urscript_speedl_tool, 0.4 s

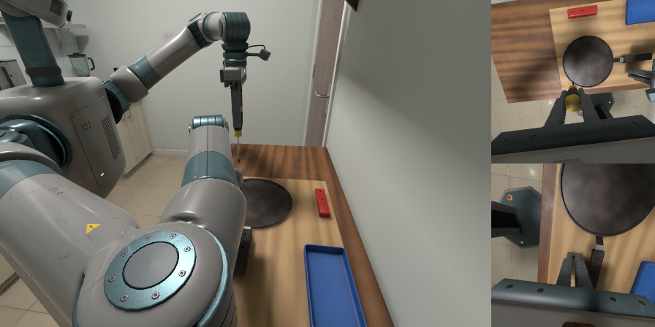R -78 431 439, 0 100 0, 99 0 -15, 8. L -30 240 704, 0 100 0, -12 0 -99, 29. Base. Camera 505, -1 49 87, 100 2 0

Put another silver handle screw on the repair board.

speedl(in_tool([0.000, -0.002, 0.072, 0.00, 0.00, 0.00]), a=5) # right
rq_move(255) # right
speedl(in_tool([0.000, 0.000, 0.000, 0.00, 0.00, 0.00]), a=5) # left
rq_move(255) # left
set_base([0.000, 0.000, 0.000])
